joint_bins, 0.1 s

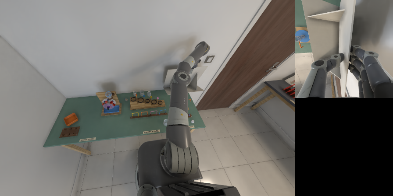R joints 11 79 -84 38 -58 -100 162, 797 -384 372, 31 -1 -95, 95 0 31, 0, tips 0 -8 174, 30 11 178, 0 11 177, -30 11 177. Torso joints 915. Base. Camera 15 144 998, 61 -9 -79, -14 -99 0

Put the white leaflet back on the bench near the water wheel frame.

116 119 125 145 126 120 124 0 128 127 129 128 127 127 128 128 128 128 127 128 128 128 128 128
